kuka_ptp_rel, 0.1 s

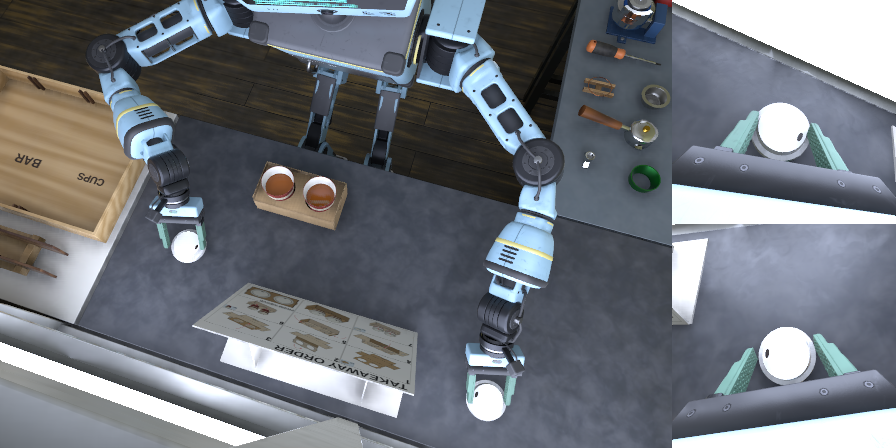R joints 114 52 -89 105 -121 59 47, 629 -243 33, 56 14 -82, 24 -97 -1, 79. L joints 124 50 -116 57 68 -26 -134, 761 535 25, 74 19 -64, 25 -97 0, 69. Torso joints 314. Base. Camera 877 267 1198, -32 -14 -94, -30 95 -4

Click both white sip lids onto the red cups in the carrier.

R: PTP_REL {A1 -0.30, A2 -0.05, A3 -0.04, A4 -0.15, A5 -0.27, A6 -0.25, A7 0.05}
L: GRIP(66.4)
